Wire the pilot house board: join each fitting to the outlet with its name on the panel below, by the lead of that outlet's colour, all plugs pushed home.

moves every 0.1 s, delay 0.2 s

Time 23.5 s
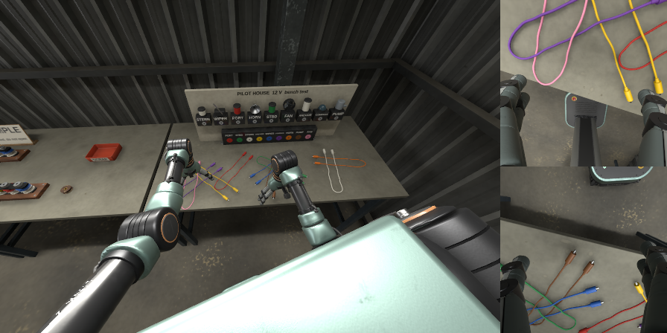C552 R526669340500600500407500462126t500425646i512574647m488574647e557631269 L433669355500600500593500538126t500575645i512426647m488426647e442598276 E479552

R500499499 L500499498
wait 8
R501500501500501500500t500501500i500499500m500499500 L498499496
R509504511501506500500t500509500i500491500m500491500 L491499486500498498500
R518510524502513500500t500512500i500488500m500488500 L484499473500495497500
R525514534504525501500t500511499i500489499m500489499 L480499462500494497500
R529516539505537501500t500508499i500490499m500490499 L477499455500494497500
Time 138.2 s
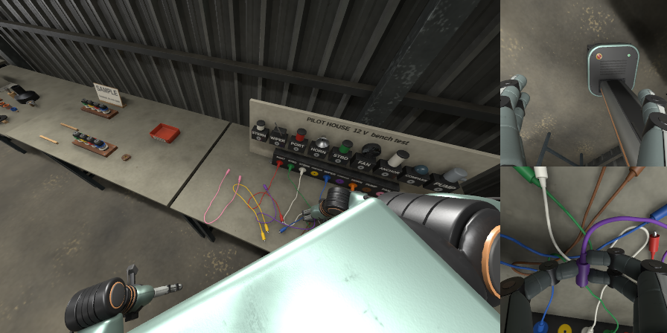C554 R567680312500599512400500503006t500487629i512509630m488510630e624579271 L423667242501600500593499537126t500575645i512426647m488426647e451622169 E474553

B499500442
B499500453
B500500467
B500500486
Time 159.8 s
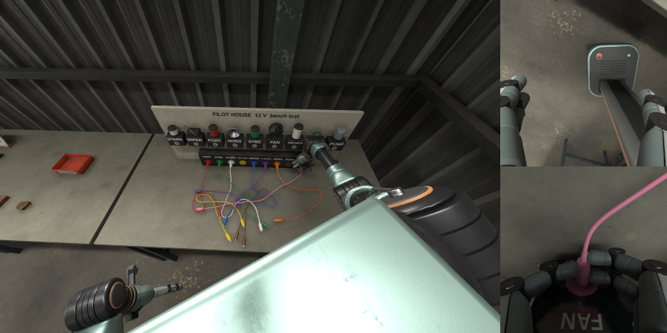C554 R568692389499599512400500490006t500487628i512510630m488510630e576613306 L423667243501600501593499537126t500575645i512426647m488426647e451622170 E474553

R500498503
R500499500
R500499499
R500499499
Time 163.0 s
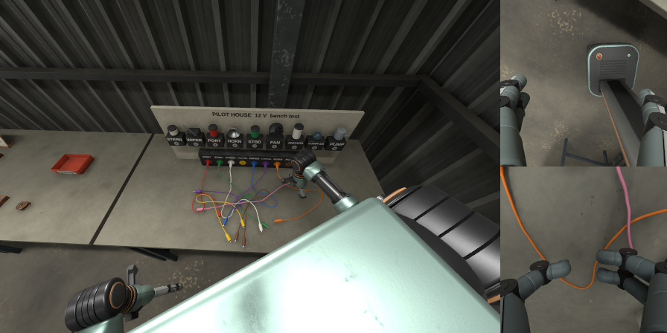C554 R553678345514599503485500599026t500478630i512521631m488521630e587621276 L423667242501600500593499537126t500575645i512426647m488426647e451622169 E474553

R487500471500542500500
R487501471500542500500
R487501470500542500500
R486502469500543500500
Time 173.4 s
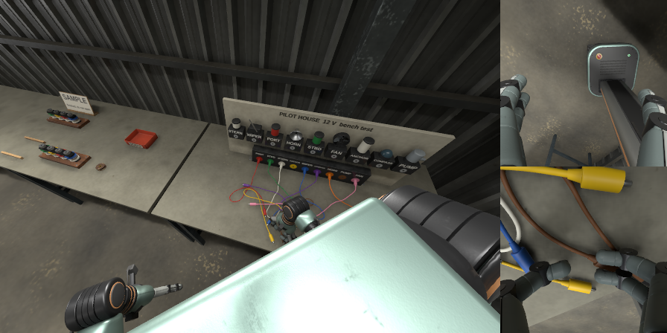C554 R531698301489599490567500426026t500478629i512521630m488520629e576624239 L423667243501600500593499537126t500575645i512426647m488426647e451622170 E474553

R501499499i500500501
R501491499m500503503
R500482499
R500477500m500498500
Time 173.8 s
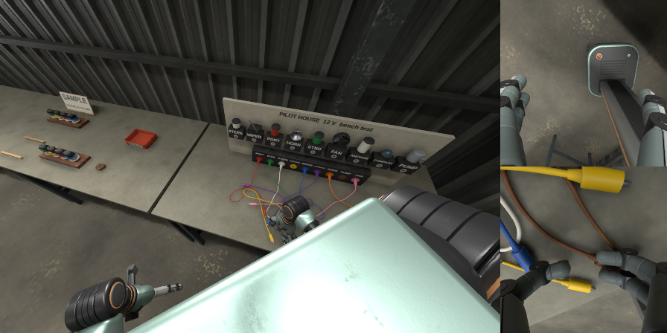C554 R531697301489599490567500426029t500477629i512521631m488524631e576624239 L423667243501600500593499537126t500575645i512426647m488426647e451622170 E474553

R500476500m500496499
R499476500
R499479500m500497499
R499487500
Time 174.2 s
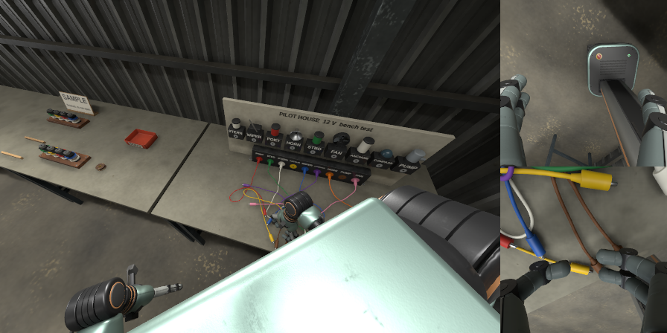C554 R531687301489599491567500426028t500477629i512521631m488523631e579623239 L423667242501600500593499537126t500575645i512426647m488426647e451622170 E474553

hold
hold
hold
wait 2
R501499499
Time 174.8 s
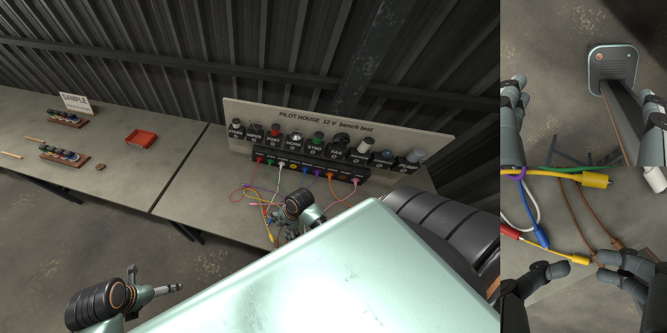C554 R531683301489599490567500426027t500477629i512521631m488521631e581623240 L423667242501600500593499537126t500575645i512426647m488426647e451622170 E474553

hold
hold
hold
R504499491500492500500
R507498482500483500500
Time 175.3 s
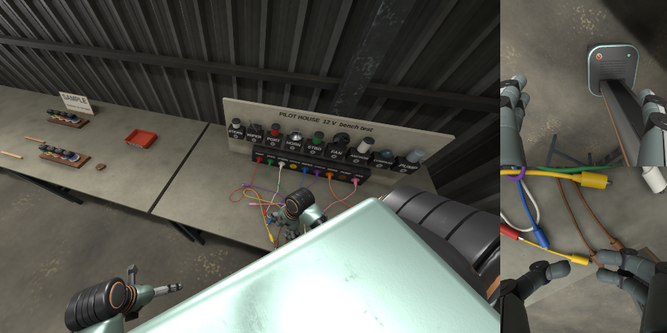C554 R531683301489599490567500426027t500477629i512521631m488521631e581623240 L423667242501600500593499537126t500575645i512426647m488426647e451622170 E474553

R508498479500472500500
R507499480500464500500
R506500482500462500500
R505501482499465499500
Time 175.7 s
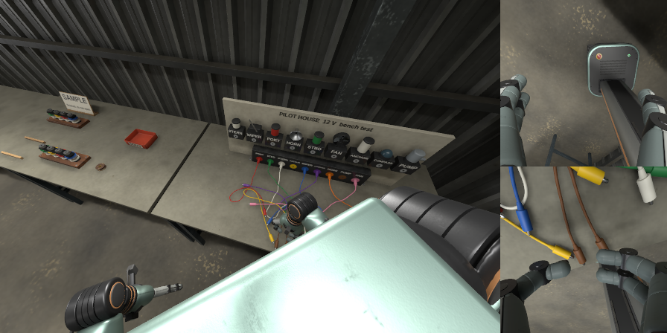C554 R534682294492599488586500449027t500477629i512521631m488521631e582621236 L423667242501600500593499537126t500575645i512426647m488426647e451622170 E474553

R506503481500477499500
R507505479500489500500
R505504485
hold
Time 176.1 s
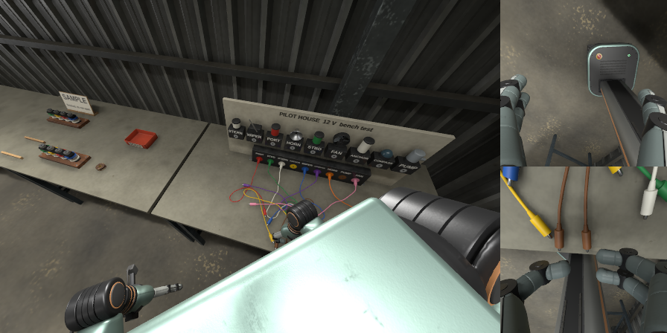C554 R537683286499599485599499489027t500477629i512521631m488521631e578619228 L423667242501600500593499537126t500575645i512426647m488426647e451622170 E474553

hold
hold
R500500501
hold
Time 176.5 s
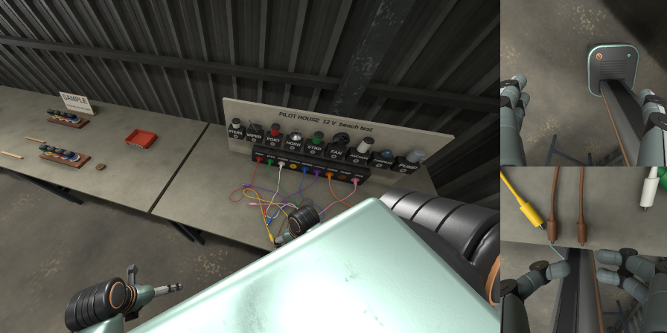C554 R538684283499599485600500490027t500477629i512521631m488521631e578617224 L423667243501600500593499537126t500575645i512426647m488426647e451622170 E474553

R501504502
R502512506
R503520509501500500500
R503526510501501500500
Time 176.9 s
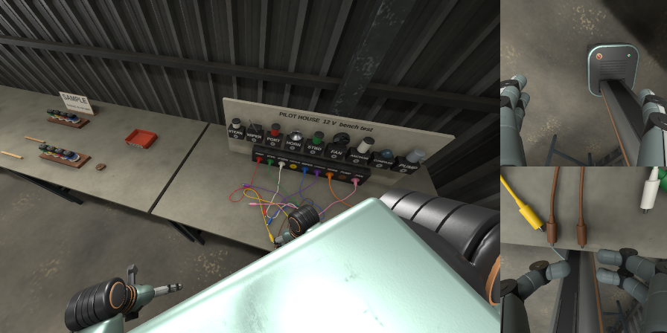C554 R538686284499599485600500490027t500477629i512521631m488521631e578617225 L423667243501600500593499537126t500575645i512426647m488426647e451622170 E474553

R502526508501501500500
R501522504
R501515500
R500510499
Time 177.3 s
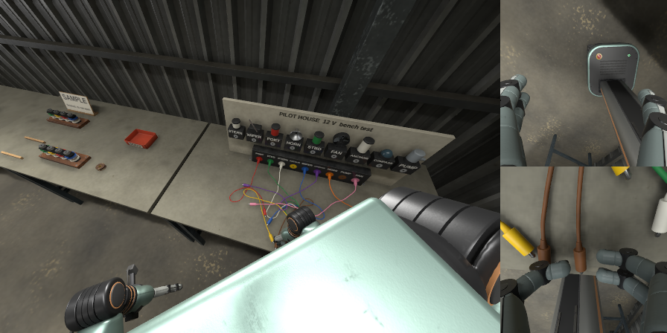C554 R539696288499599486599500490027t500477629i512521631m488521631e578619229 L423667242501600500593499537126t500575645i512426647m488426647e451622169 E474553

R501507499t500503501i500495500m500496500
Rt500504502m500495500
Ri500494500m500495500
Rt500503501i500494499m500495500
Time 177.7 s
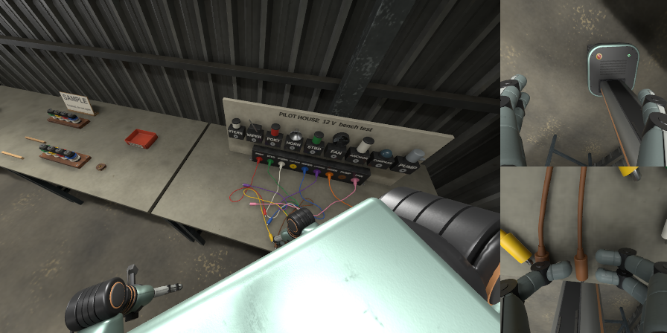C554 R539699289497599487599502490023t500480628i512519631m488519631e578620230 L423667243501600501593499537126t500575645i512426647m488426647e451622170 E474553

Rt500502501i500494500m500495500
Rt500502501i500495500m500495500
Rt500497501i500498500m500495500
Rt500503498i500497498m500497498
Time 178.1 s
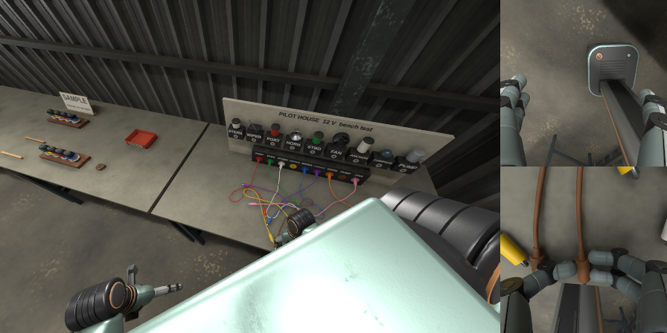C554 R539700288497599487599501490011t500485629i512512631m488513631e578620229 L423667243501600500593499537126t500575645i512426647m488426647e451622170 E474553

Rt500513492i500489494m500490494
Rt500522485i500483489m500484489
Rt500521485i500483489m500483489
R500496500t500519487i500484491m500484491
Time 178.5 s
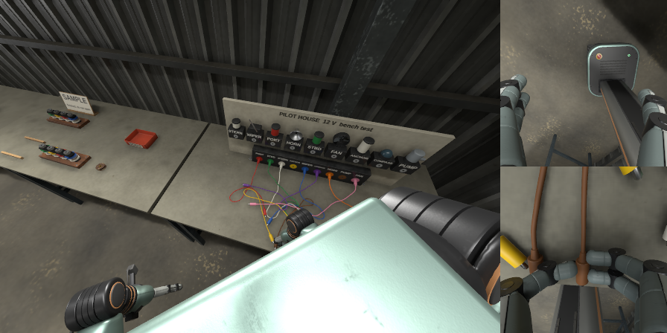C554 R539700288499599487599500490008t500486628i512510630m488511630e577620229 L423667243501600500593499537126t500575645i512426647m488426647e451622170 E474553

R500491499t500516489i500485491m500485492
R500485499t500517489
R500480500i500484491m500484492
R500475500
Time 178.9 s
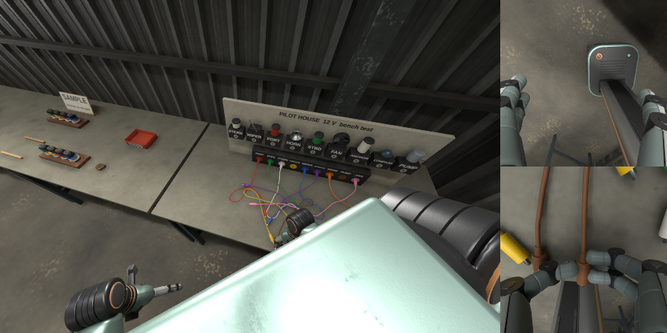C554 R539698288499599487599500489007t500487628i512510630m488511630e578620229 L423667242501600500593499537126t500575645i512426647m488426647e451622170 E474553

R500472500
R500473500
R500479500
R500487500t500520486i500482488m500482489
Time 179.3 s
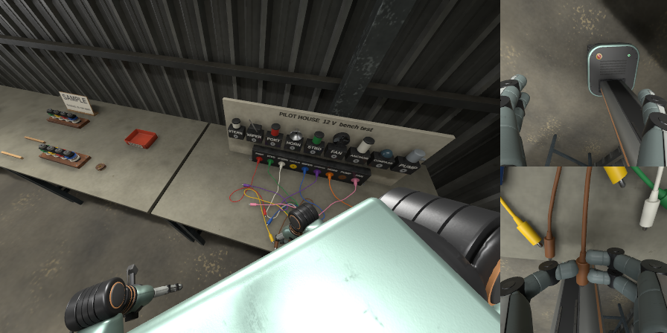C554 R539687288499599487599500489007t500487629i512509631m488511630e581618229 L423667243501600500593499537126t500575645i512426647m488426647e451622170 E474553

R500495500t500522484i500480487m500480488
Rt500524481i500479485m500478486
Ri500478485
hold
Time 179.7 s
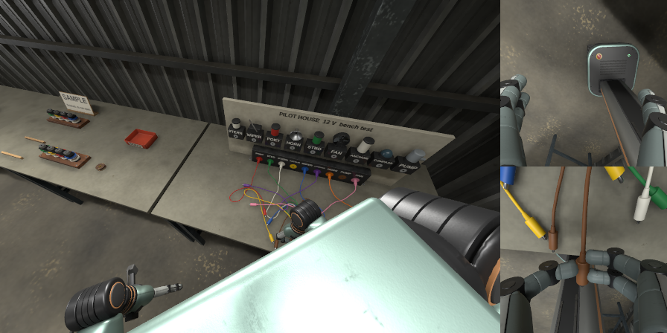C554 R539682288499599487599500489006t500487629i512509631m488510631e583618229 L423667242501600500593499537126t500575645i512426647m488426647e451622170 E474553

Rm500478485
hold
R499500500
hold
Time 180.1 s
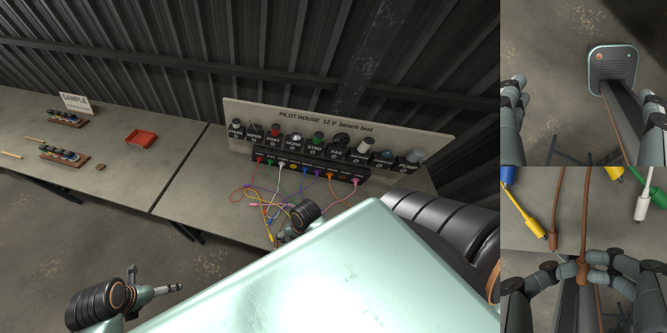C554 R539683288499599487599500490006t500487629i512509631m488510631e583618229 L423667242501600500593499537126t500575645i512426647m488426647e451622170 E474553

hold
hold
R498499491500492502500
R495499483500482503500
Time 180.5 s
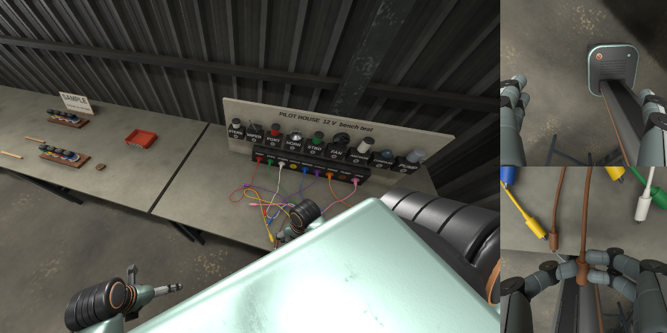C554 R539683288499599487599500490006t500487629i512509631m488510631e582618229 L423667242501600500593499537126t500575645i512426647m488426647e451622170 E474553

R495499481500472505500
R495499484500466507500
R497500487499468506500
R498500491499477505500t500524482i500479485m500479486
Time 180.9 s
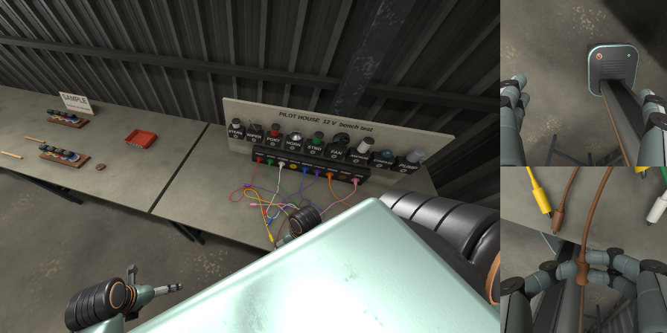C554 R537683282497599486598506520006t500487629i512509631m488510631e579616223 L423667243501600500593499537126t500575645i512426647m488426647e451622170 E474553

R498500494499486503500t500521485i500481487m500481488
Rt500519487i500483489m500483490
hold
R500499500
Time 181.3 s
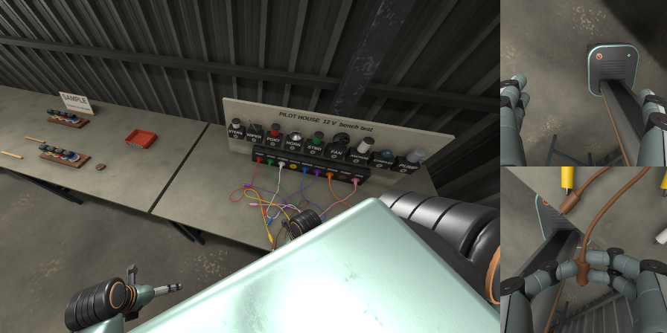C554 R536683278496599483587512548006t500487629i512509632m488510631e577615219 L423667242501600500593499537126t500575645i512426647m488426647e451622170 E474553

hold
hold
B499498496
B495492483
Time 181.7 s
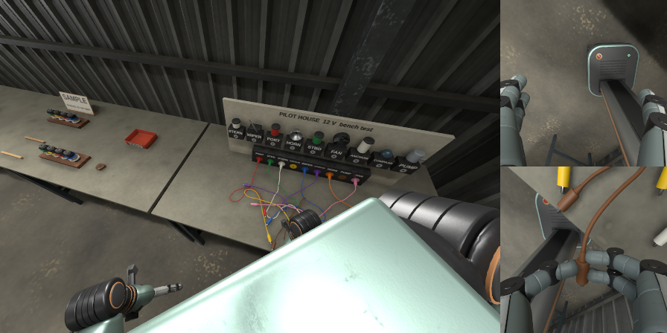C554 R536683278496599483587512548006t500487629i512509632m488510631e577615219 L423667243501600500593499537126t500575645i512426647m488426647e451622170 E474553

B489484466
B486479458
B487481462
B493489477
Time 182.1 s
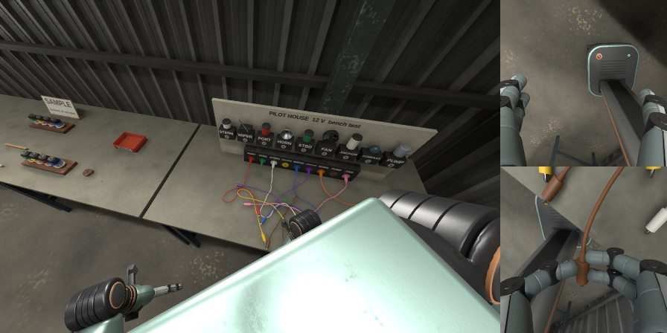C554 R537682278497599483587511547006t500487629i512509632m488510631e577615220 L424668242502600500593498537126t500575645i512426647m488426647e453622169 E474553

hold
hold
hold
hold
